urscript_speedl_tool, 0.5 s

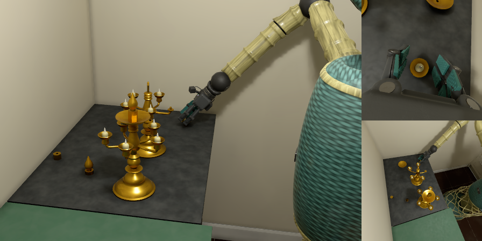R 46 726 1630, -63 77 8, 14 1 99, 63. Camera 772, 1 42 91, 100 -3 0

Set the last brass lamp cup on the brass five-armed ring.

speedl(in_tool([-0.004, 0.000, 0.004, 0.00, 0.00, 0.00]), a=5)
rq_move(179)
